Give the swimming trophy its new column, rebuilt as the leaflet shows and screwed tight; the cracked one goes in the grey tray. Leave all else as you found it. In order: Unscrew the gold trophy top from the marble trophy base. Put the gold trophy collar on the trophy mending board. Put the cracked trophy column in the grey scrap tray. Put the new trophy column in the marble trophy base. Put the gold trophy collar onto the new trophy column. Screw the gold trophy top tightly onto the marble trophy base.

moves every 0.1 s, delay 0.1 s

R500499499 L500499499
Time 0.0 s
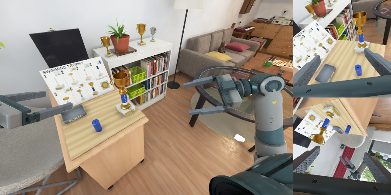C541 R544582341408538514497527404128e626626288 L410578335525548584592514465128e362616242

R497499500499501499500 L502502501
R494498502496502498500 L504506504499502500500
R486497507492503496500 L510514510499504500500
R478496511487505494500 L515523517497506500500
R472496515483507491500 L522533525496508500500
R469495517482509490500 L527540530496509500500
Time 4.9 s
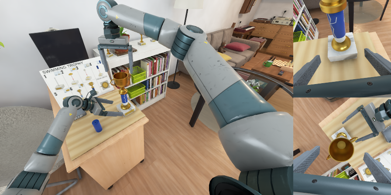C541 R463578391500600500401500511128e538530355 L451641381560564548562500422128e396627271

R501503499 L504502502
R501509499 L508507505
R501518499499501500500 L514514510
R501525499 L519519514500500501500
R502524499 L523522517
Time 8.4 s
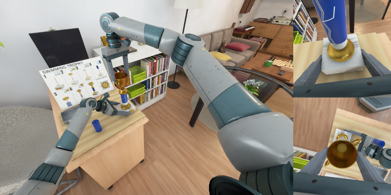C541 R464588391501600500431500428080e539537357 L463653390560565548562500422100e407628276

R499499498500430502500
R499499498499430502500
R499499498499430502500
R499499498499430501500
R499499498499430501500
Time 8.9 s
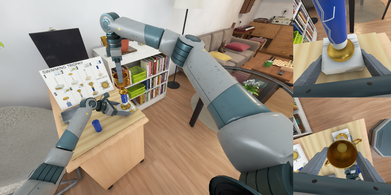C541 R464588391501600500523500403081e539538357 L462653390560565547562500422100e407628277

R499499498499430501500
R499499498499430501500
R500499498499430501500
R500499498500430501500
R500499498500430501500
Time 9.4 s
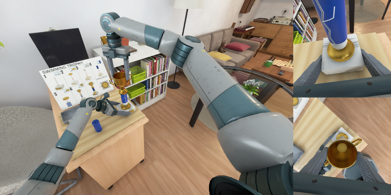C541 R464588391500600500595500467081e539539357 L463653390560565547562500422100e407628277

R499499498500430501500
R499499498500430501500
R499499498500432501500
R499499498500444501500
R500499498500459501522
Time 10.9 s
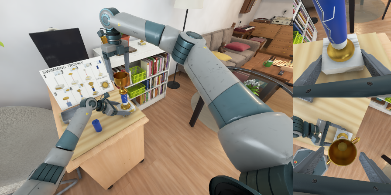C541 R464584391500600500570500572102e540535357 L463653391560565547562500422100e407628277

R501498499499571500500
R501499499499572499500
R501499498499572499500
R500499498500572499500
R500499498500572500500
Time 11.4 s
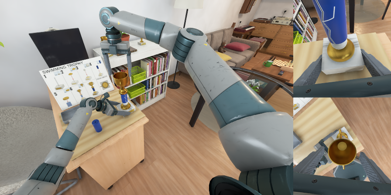C541 R464583391500600499598500480103e539532356 L463653390560565547562500422100e407628277

R500499498500573500500
R501498499500573500500
R501498499500573499500
R501498499500572499500
R500499498500572500500
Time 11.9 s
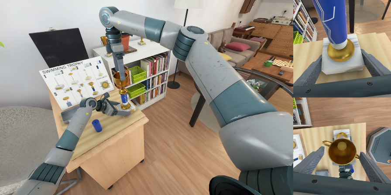C541 R464583391500600500532499405103e540531356 L463653391560565547562500422100e407628277

R500499498500572500500e499495498
R501499498500572500500
R501499499500572500500
R501499499500572500500
R501499499500573500500
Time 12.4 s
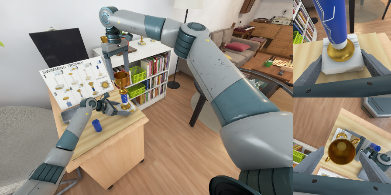C541 R464583391500600500444500417103e540528355 L463653391560565548562500422100e407628277

R501499499499573500500
R501499498499573500500
R500499498499572499500
R500500498500570499500
R500507499500557499500
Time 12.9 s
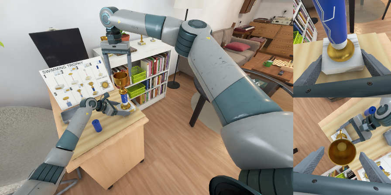C541 R464583391500600499400500507103e541527355 L463653391560564548562500422100e407628277

R500514498500542500500
R501513498500523500500
R501508498500511500500
hold
hold
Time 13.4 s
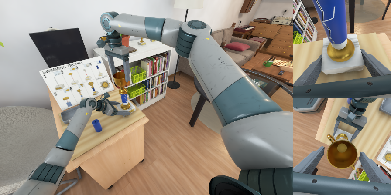C541 R464587391500600499420500561102e541527355 L463653390560564548562500422100e407628277

hold
R501499499500500500460
R501499499500500500460
R501499499500500500460
R500499498500500500490
R501499498500498500490
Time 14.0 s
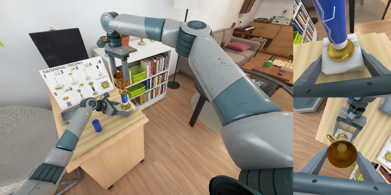C541 R464588391500600499421500561080e541527355 L463653391560564548562500422100e407628277

R500499498500492500490
R501499499500481500500
R500499499500463500500
R500499499501446501500e496504501
R500499499501435501500
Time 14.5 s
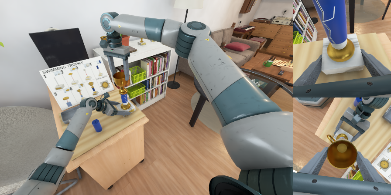C541 R464588391500600499411500545080e541528355 L463653391560564548562500422100e407628277

R500499499501430501500
R500499499501428501500
R500499499500428501500
R500499499500428502500
R500499499500428502500
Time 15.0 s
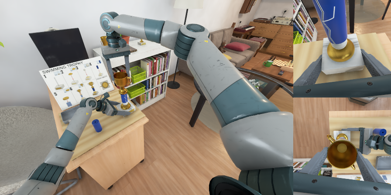C541 R464587391501600499418501443081e540529355 L463653391560564548562500422100e407628277

R500499498500428502500
R499499498500428502500
R499499498499428502500
R499499498499428502500
R499499498499427501500
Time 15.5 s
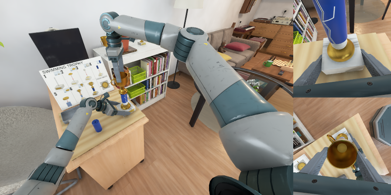C541 R464587391501600500497500400081e540532356 L463653391560564548562500422100e407628277

R499499498499427501500
R500499497499427501500
R500499497499428501500
R500499497499428501500
R500499497499428501500
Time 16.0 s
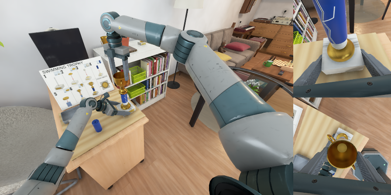C541 R464587391500600500590500456081e541534356 L463653390560564547562500422100e407628276

R500499497500428501500
R500499497500428501500e497501500
R500499498500428501500
R500500498500430501500
R500500498500443501500
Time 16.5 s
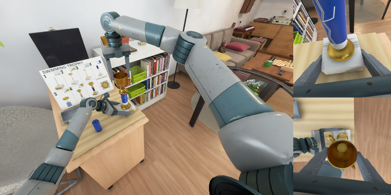C541 R464587391500600500584500554081e540535357 L463653390560565547562500422100e407628277

R500500498500458501522
R500500498500476501500
hold
hold
hold
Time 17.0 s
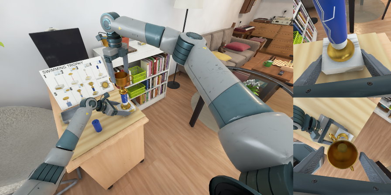C541 R464588391500600500549500587103e540536357 L463653390560564547562500422100e407628277

hold
R501490498500508500500
R501483498500517500500
R500482499500535500500
R500489499500551499500
R500496499499563499500
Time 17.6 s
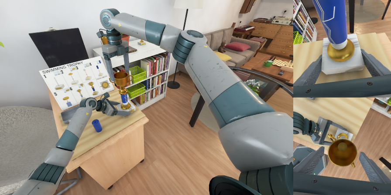C541 R464584391500600500563501578103e540534356 L463653391560564547562500422100e407628277

R501499499499568499500
R501499498500570500500
R500498498500570500500
R500498498500570500500
R500498499500570500500
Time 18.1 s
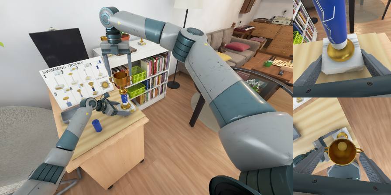C541 R464583391500600499600500495103e540532356 L463653390560564547562500422100e407628277

R501499499500570499500
R501499499500570499500
R501499498499570500500
R500499498500569500500
R500499498500569500500e499494498
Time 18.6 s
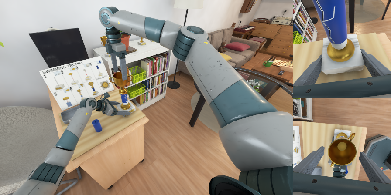C541 R464583391500600500549499413103e540531356 L463653391560564547562500422100e407628277

R500499498500569500500
R500499499500570500500
R501498499500570500500
R501499499500570500500
R500499498499570500500
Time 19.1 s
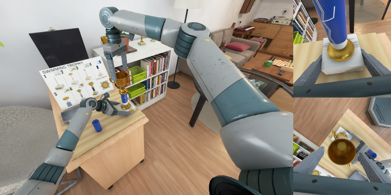C541 R464583391500600500454500411103e540528355 L463653391560564548562500422100e407628277

R501499498499570499500
R501499498499570499500
R500498499500570499500
R500498499500570499500
R500498499500569500500
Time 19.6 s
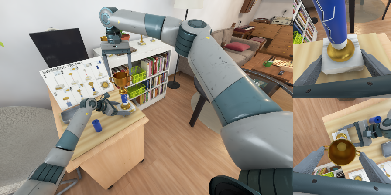C541 R464583391500600499400500491103e540526355 L463653391560564548562500422100e407628277

R500499498500569500500
R501499498500569499500
R501499498500570499500
R500498499500570500500e495491497
R500500499500568500500
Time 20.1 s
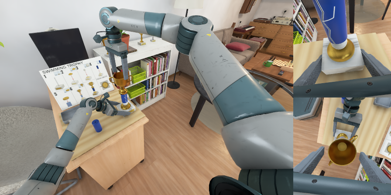C541 R464583391500600499438500579103e540523354 L463653391560564548562500422100e407628277

R500507499500556500500
R500514498499541500500
R501514498499523500500
hold
R501502498500503500500
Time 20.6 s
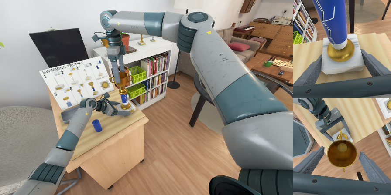C541 R464587391500600499508501600103e540522353 L463653391560564548562500422100e407628277

hold
hold
R500499499500500500460
R500499499500500500460
R500499499500500500460
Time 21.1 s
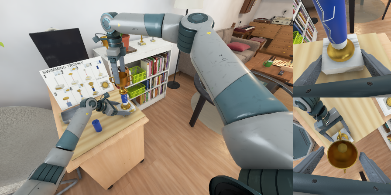C541 R464588391500600499511501599103e541522353 L463653391560564548562500422100e407628277

hold
hold
R501499498501500500460
R501499498500500500490
R501499498500500500490
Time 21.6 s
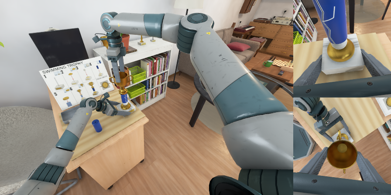C541 R464588391500600499511501599080e540522353 L463653390560564548562500422100e407628276

R501499498500498500490
R501499498501492500500
R501499498501482500500
R501499498501464500500
R500499499501448500500
R500499499501437500500
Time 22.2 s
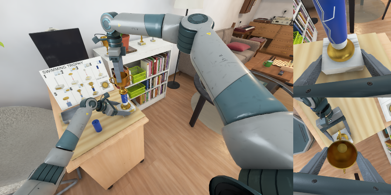C541 R464588391500600499493501600080e541523354 L463653391560564548562500422100e407628277

R500499499501432501500
R501499499501431501500
R501499499501431501500
R500499499501431502500
R500499499501431502500
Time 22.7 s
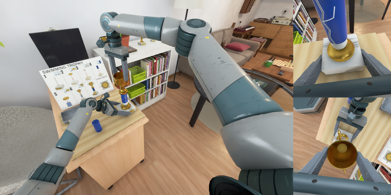C541 R464588391501600499415501553081e540526355 L463653391560564547562500422100e407628277

R500499499501430502500
R500499499500430502500
R500499499500431502500
R499499499500431502500
R499499499499431502500
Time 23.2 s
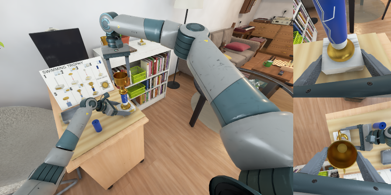C541 R464588391502600500410501457080e540529355 L463653391560564547562500422100e407628277

R499499499499431502500
R499499498499431502500e500506501
R499499498499430502500
R499499498498430502500
R499499498498430502500
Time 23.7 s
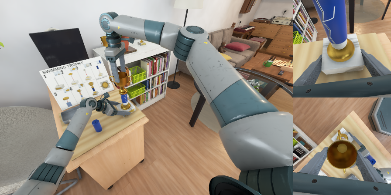C541 R464588391501600501486501401080e540531356 L463653391560564547562500422100e407628277

R499500497498431502500
R499500497498431501500
R499500497498431500500
R499500497499431500500
R500500497499431500500
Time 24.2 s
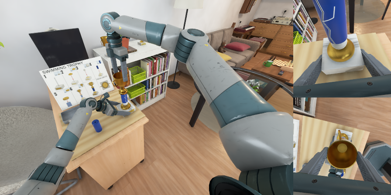C541 R464588391500600501576501434081e541533356 L463653390560564547562500422100e407628277

R500500497499430500500
R500500497499430500500
R500500497500430499500
R500500497500431500500
R500500497500433500500
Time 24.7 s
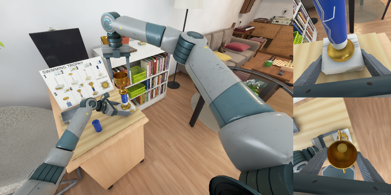C541 R464588391499600500596501528081e541535357 L463653390560564547562500421100e407628277

R500500498500445500500
R500500498500460500522
R501500498500477500500
hold
hold
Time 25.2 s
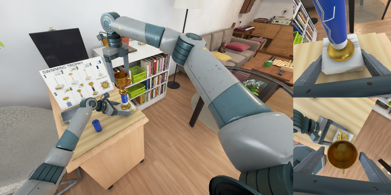C541 R464588391500600499553501585103e540536357 L463653390560564547562500421100e407628277

hold
hold
R500490498500507500500
R500482498500517500500
R500482498500535500500
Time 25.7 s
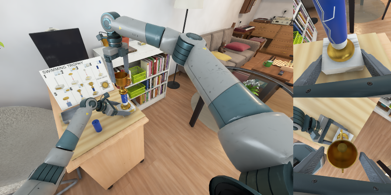C541 R464587391500600499553501585103e540536357 L463653390560564547562500422100e407628276

R500489499500552499500e494490497
R501495499500563499500
R501498499500568499500
R500499498500569500500
R500499499500570500500
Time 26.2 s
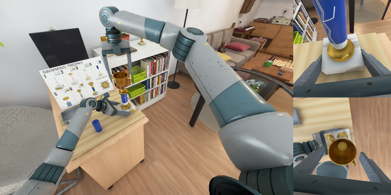C541 R464583391500600499597500524103e540532356 L463653391560564547562500422100e407628277

R500499499500570500500
R501499499499570499500
R501499498499570500500
R501498498500570500500
R500498498500570500500
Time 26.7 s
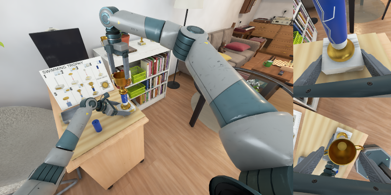C541 R464583391500600499572500431103e540531356 L463653391560564547562500422100e407628277

R500499499500570499500
R500499499499570500500e497494498
R500499499500569500500
R501498498500569500500
R501499498500569499500
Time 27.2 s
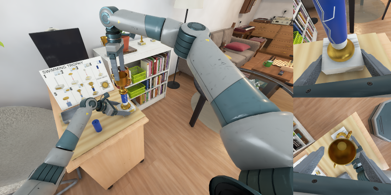C541 R464583391500600499481499402103e540528355 L463653390560564548562500422100e407628277

R501499498500570499500
R500499499500570499500
R500498499500570500500
R500499499500570500500
R501499498500570500500
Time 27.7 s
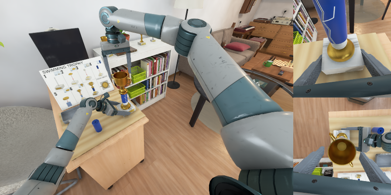C541 R464583391500600500411500454103e540526354 L463653391560564548562500422100e407628277

R500499498500570500500
R501499498500570500500
R501499499499570500500
R500498499499569500500
R500498499499569499500
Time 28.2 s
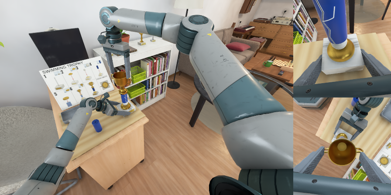C541 R464583391499600500419500558103e541523354 L463653391560564547562500422100e407628277

R500499498500569499500e494491496
R500501498500568499500
R500507498500556500500
R500513498500541500500
R501514499500523500500
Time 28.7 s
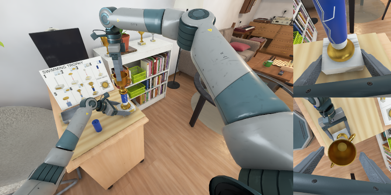C541 R464584391500600500497500600103e540520353 L463653391560564548562500422100e407628277

hold
hold
hold
hold
R500499498500500500460
R500499498500500500460
